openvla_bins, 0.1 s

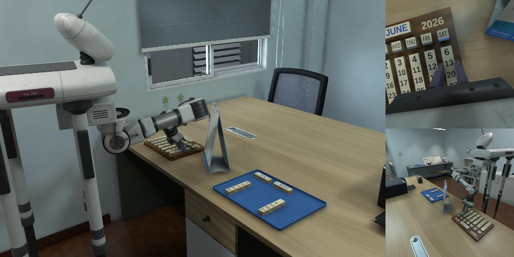R -58 114 1973, 41 73 55, 58 26 -77, 25. Base. Camera 1558, -3 -94 -34

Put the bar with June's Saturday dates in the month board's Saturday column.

128 128 128 128 128 128 93 128 128 128
